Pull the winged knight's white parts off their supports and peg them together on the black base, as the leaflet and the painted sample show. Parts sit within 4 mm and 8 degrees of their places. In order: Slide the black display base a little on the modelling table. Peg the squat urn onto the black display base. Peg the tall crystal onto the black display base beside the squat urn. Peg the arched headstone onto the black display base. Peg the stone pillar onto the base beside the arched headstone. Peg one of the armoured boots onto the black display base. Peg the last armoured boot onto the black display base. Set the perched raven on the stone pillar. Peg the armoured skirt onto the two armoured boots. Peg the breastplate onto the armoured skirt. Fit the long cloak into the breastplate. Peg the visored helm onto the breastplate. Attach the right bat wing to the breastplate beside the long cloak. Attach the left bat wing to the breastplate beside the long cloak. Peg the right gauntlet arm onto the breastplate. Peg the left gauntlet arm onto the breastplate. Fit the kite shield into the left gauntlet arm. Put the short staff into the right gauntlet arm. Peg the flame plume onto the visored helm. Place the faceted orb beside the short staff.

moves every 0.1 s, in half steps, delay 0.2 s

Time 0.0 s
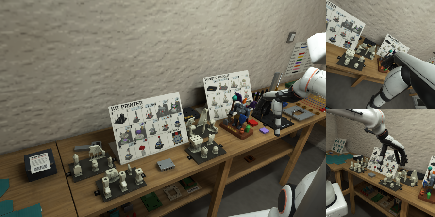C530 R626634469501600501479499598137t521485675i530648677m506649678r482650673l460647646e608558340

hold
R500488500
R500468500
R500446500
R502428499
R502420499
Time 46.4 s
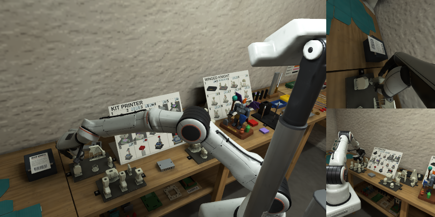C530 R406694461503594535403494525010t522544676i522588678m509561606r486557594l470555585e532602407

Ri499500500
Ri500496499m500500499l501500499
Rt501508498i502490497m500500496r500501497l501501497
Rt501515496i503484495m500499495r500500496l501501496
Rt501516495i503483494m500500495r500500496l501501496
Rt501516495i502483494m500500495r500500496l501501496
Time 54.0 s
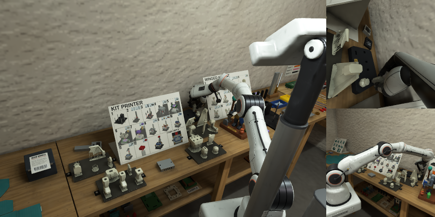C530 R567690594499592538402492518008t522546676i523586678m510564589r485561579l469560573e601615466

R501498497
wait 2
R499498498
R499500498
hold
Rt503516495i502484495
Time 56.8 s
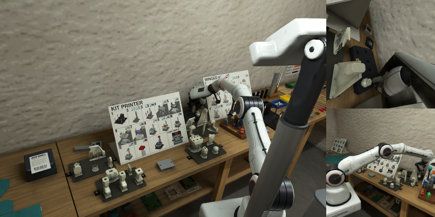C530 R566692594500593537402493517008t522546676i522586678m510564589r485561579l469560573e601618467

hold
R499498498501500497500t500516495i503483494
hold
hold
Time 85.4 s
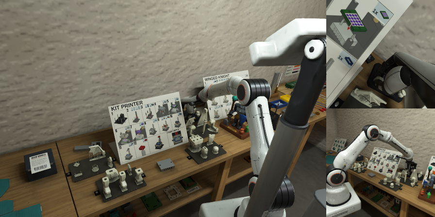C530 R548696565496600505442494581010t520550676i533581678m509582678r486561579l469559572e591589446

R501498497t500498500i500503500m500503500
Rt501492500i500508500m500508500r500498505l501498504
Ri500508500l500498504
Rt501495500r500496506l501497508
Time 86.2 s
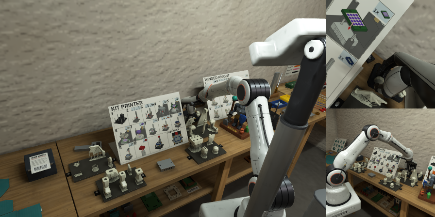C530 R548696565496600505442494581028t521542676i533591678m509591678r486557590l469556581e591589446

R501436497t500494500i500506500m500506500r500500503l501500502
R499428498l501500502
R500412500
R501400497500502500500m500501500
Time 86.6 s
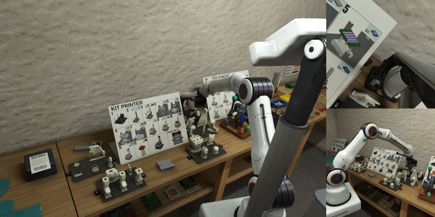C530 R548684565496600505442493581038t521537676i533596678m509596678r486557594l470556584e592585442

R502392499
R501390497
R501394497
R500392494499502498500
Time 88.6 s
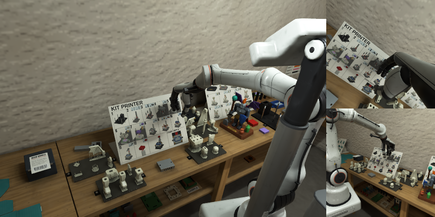C530 R528649497497600507447492584040t521536676i533597678m509597678r486557594l470556585e604564383

R453536412498502501500
R452536415
R446538417
R443538418
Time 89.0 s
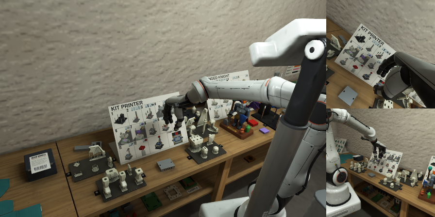C530 R519656480497600507448493585040t521536676i533597678m509597678r486557594l470556585e609565378

R439540421498502501500
R438540424
R437538426
R439540426496502501500
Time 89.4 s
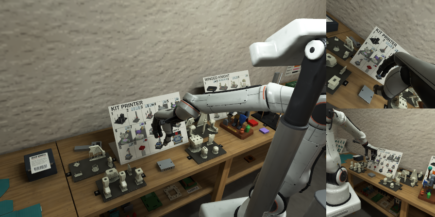C530 R503666461497600507449493586040t521536676i533597678m509597678r486557594l470556585e609564381

R439540426
R439540428
R450536439
R460532452
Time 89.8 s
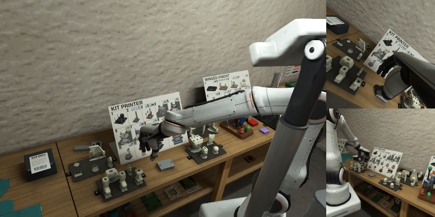C530 R491674447497600506450494586040t521536676i533597678m509597678r486557594l470556585e601564386

R475524469
R487516481
R495506491
R499502498
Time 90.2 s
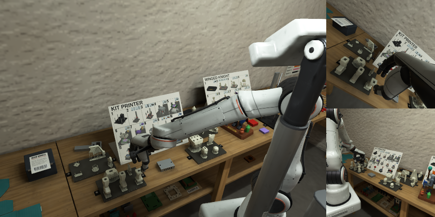C530 R484680438497600505450494586040t521536676i533597678m509597678r486557594l470556585e594564388

hold
hold
hold
hold
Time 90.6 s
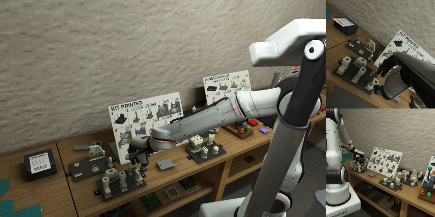C530 R484680438496600505449494586040t521536676i533597678m509597678r486557594l470556585e594564388

R503498501
R503498503
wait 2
R502500499
hold
R502508499
R502522499
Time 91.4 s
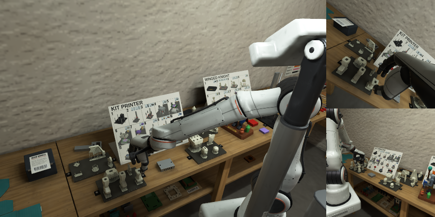C530 R484680439496600505449494586040t521536676i533597678m509597678r486557594l470556585e594564388

R502532499
R502534499
R502526499
hold
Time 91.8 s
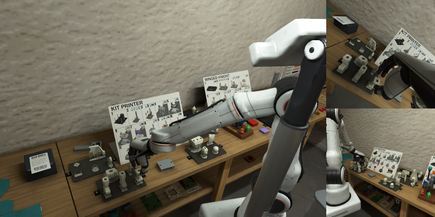C530 R484686438497600504449495586040t521536676i533597678m509597678r486557594l470556585e590565389

hold
R502498499
Rt500504500i500496500m500495500
hold
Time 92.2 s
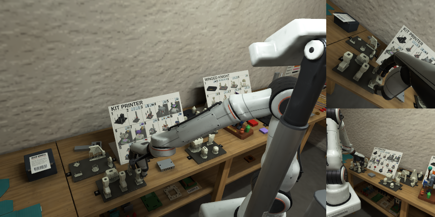C530 R484688438496600504449494586040t521536676i533597678m509597678r486557594l470556585e589565389

Rt500504500i500496500m500495500
Rt500503500i500496500m500495500
Rt500503500i500496500m500495500
Rt500503500i500496500m500501500
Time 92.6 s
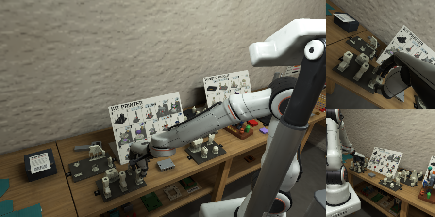C530 R484688438496600505449494586029t521541676i533591678m509591678r486557594l470556585e589565389

Rt500499500i500501500m500502500
Rt501506498i500498499m500495498r500500498l500500499
Rt501514496i499493498m499490497r500500496l501500496
Rt502521494i499489497m499488496r500500496
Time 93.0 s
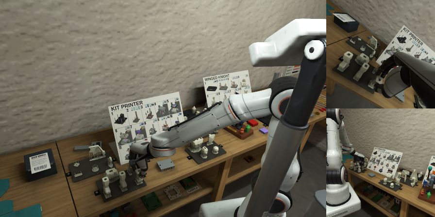C530 R484688438496600504449494586025t522543676i534590678m509589678r486557593l470556584e589565389

Rr500500496l501501496
Rr500500496l501501496
Rr500500496
Rr500501496l500501497
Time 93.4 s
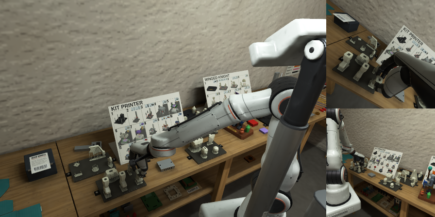C530 R484688438496600504449494586023t522544676i534588677m509587677r486557588l470557579e589565389

Rt501520494r500501496l500501497
R503490501
R503476501r499501496l500501497
R502466499
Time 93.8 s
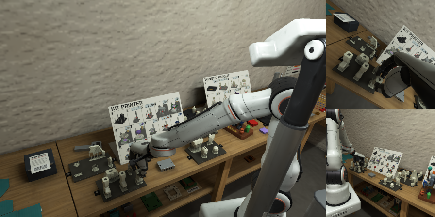C530 R484687438496600505449494586023t522544676i534588677m509588677r486558583l470558575e590565389

R500460500
R502468499r500502499l500501499
hold
hold
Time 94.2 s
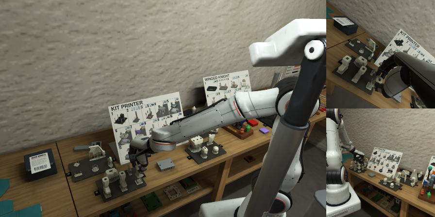C530 R484680438496600505450494586023t521544676i534588677m509588677r486559580l469559573e594564388

Rr499502499
hold
R511490502
R529478509499502498500
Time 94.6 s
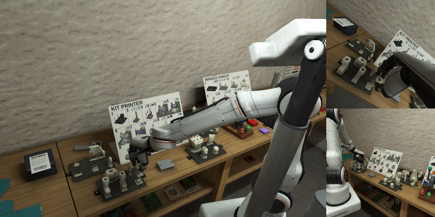C530 R485680438497600505449494586023t522544676i534588677m509588677r485561580l469560572e594564388

R552466516
R575458523497500497500
R589454527496500495500
R594456529496500495500
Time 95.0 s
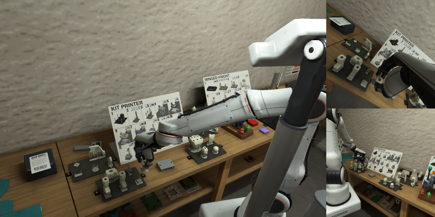C530 R497672442498600503450496586023t521544676i534588677m509588677r485561580l469560572e605564385

R597456530496502495500
R597456530496502493500
R597456530497500492500
R594458535497500491500
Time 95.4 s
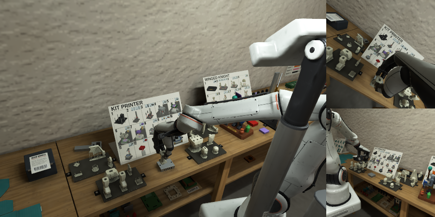C530 R515664448500600501451499587023t521544676i534588677m509588677r485561580l469560572e623567375

R589456546495502491500
R581454559495502491500
R568456574497502491500
R553458588497502491500
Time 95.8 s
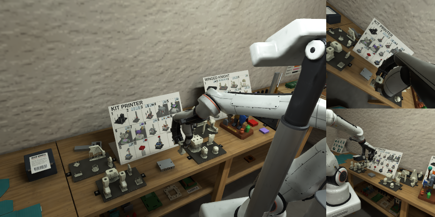C530 R535655457505600498451504587023t521544676i534588677m509588677r485561580l469560572e626570363

R537464597495500491500
R523466604494498494500
R510470609494496496500
R501474609495496498500
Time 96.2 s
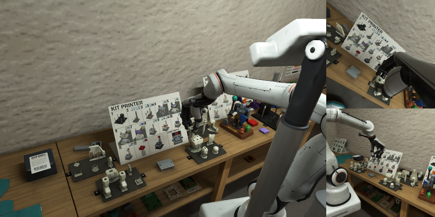C530 R544647477510599493451511587023t521544676i534588677m509588677r485561580l469560572e613566369

R495476609496498499500
R494476608496498499500
R494474608498496501500
R496474607499494504500
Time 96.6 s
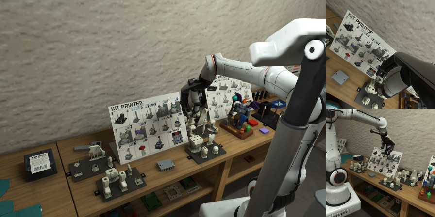C530 R543641500512599488449516585023t521544676i534588677m509588677r485561580l469560572e600564389

R496474605503494508500
R496474605504496507500
R497474602504496507500
R497474602504496507500
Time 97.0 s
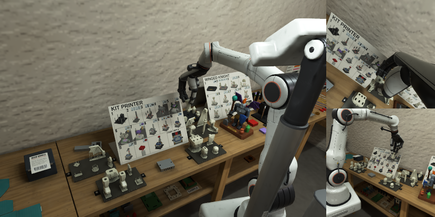C530 R542635527509599488445515582023t521544676i534588677m509588677r485561580l469560572e593568410

R496474605506496506500
R495476603508496506500
R496484601508498506500
R496494599508498506500
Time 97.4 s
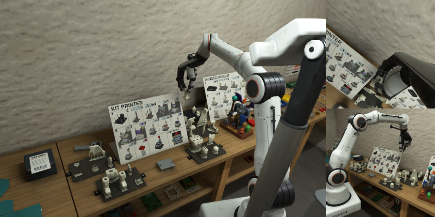C530 R540631547506599491442511580023t521544676i534588677m509588677r485561580l469560572e589577430

R494516593508498506500
R494544582510498505500
R497570565510498503500
R497588541508498504500
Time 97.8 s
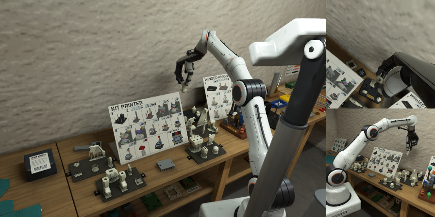C530 R539637569503600496439505579023t521544676i534588677m509588677r485561580l469560572e586592449

R499600522508498506500
R500606506508500506500
R501606497508500504500
R501606496508498504500
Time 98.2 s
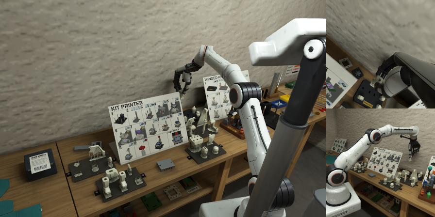C530 R539659574500600500438500579023t521544676i534588677m509588677r485561580l469560572e587594450

R501598496
R502586495505500502500
R501566496
R501544497504500501500
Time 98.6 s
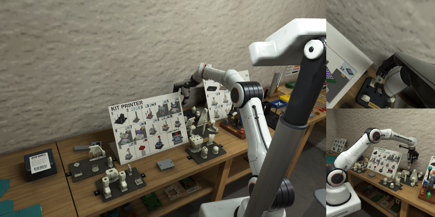C530 R539680574499600503437497578023t521544676i534588677m509588677r485561580l469560572e587594450

R501526497503500501500
hold
R501500497
hold
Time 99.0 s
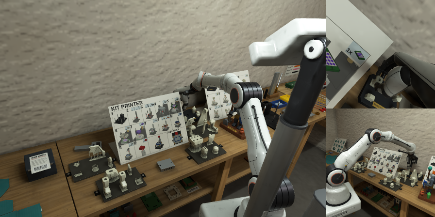C530 R539685574498600504437495578023t521544676i534588677m509588677r485561580l469560572e587595451

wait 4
R501498496
hold
hold
hold
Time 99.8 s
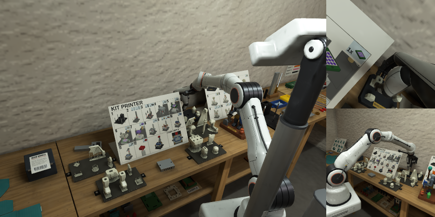C530 R538685573498600504437495578023t521544676i534588677m509588677r485561580l469560572e587594451

R502500499
R502502499
R501504497
R501502497
R501502497
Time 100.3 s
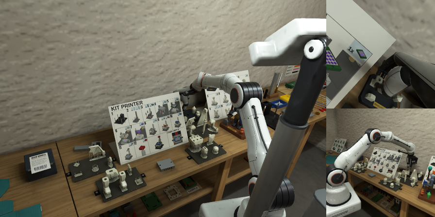C530 R538686573498600504437496578023t521544676i534588677m509588677r485561580l469560572e587594451

hold
hold
R500498500
R500500500
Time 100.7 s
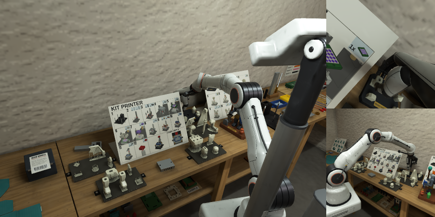C530 R539686573498600504437496578023t521544676i534588677m509588677r485561580l469560572e587595451

hold
R501500497
R501502497t500520494i498490497
R501502497
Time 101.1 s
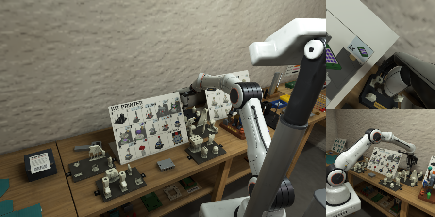C530 R538686574498600504437496578023t521544676i534588677m509588677r485561580l469560572e587595451

R501502497
hold
hold
R502496499
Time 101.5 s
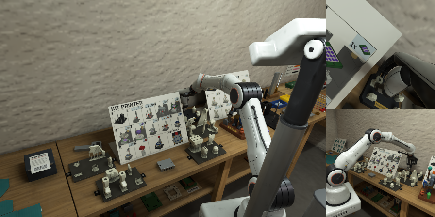C530 R538687573498600504437496578023t520544676i533588677m509588678r485561580l469560572e587595451

hold
R502498499
R501502497
R501508497
R501510497
R501508497
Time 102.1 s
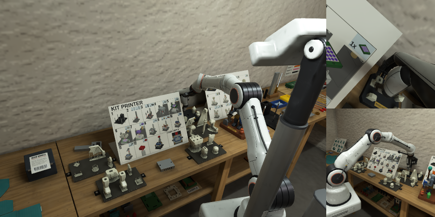C530 R538688573498600504437496578023t520544676i533588677m509588678r485561580l469560572e587595452

hold
R501502497
hold
hold
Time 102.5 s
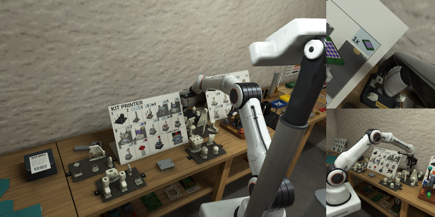C530 R538689573498600504437495578024t520543676i533588678m509588678r485561580l469560572e587595452

R502500499t501510498i499495499m500495499
R501498497t500499500i500499500m500499500
R501498497i500501500m500501500
Rt500499500i500502500m500502500
Rt500499500i500503500m500502500
Rt500498500i500503500m500503500
Rt500493500i500507500m500508500r500497504l501497503
